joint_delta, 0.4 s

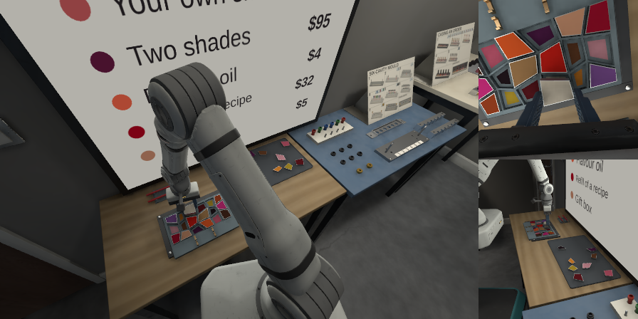R joints -35 41 117 0 22 28, 436 267 41, 0 0 -100, -12 99 0, 47. Torso joints 484. Base. Camera 1 137 774, 66 -11 -74, -17 -99 0

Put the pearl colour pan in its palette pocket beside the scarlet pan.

R500513506500474500490 B500500500
